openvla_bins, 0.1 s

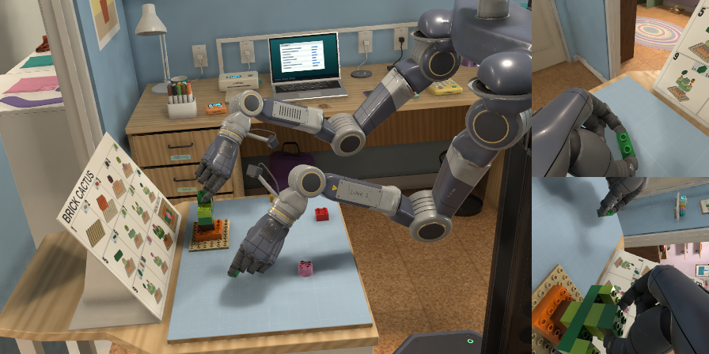R -144 40 1363, -54 76 36, 3 45 -89, 18, tips 14 23 124, 15 68 125, 6 45 62, -10 43 56, -22 41 51. L -64 190 1209, -48 68 55, 33 -45 83, 16, tips 15 -24 124, 16 -65 125, 6 -45 63, -10 -43 56, -22 -41 51. Base. Camera 1606, -8 -89 -45

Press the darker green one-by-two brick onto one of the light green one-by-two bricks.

131 120 127 129 132 128 64 128 125 128 128 132 128 128 128 130 128 128 129 128 128 128 124 121 132 129 140 134 3 128 128 128 128 128 128 128 128 128 128 128 128 128 128 128 128 128 128
